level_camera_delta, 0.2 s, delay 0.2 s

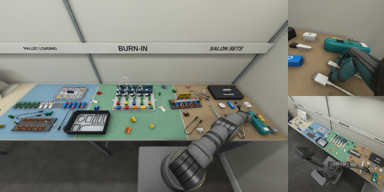R 777 700 387, 19 84 51, 93 0 -35, 6, tips 15 26 90, 15 52 92, 5 37 63. Base. Head 0 48. Camera 699, 0 74 67, 100 0 0

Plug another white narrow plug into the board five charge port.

R500500501500500500494t500504497i501493497m500500498 B500500500
